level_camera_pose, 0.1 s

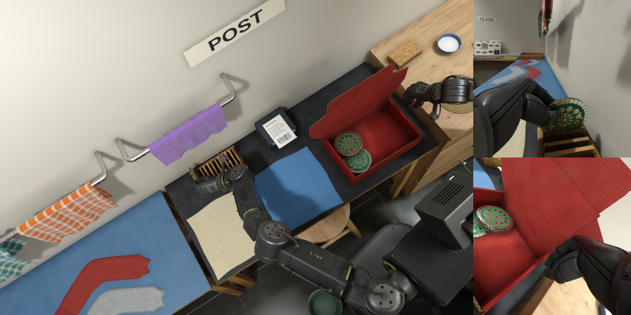R 327 1349 654, 0 100 1, -74 0 67, 4, tips 13 31 105, 18 47 105, 3 48 106, -11 48 102, -23 50 92. L -419 1404 449, -57 68 46, 74 19 64, 1, tips 13 -31 104, 16 -45 105, 4 -44 105, -11 -45 102, -24 -42 91. Base. Camera 1502, -18 92 35, 98 19 0
R582837414500600501426500567004t500500500i500500500m500500500r500500500l500500500 L395851362443568546574519564001t500500500i500500500m500500500r500500500l500500500 B500500500

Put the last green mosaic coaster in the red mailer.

R582837414500600501426499567004t501500500r500501500l500501500 L395844362443568545574519565000t502483493i500509496m500507496r501504498l501501500
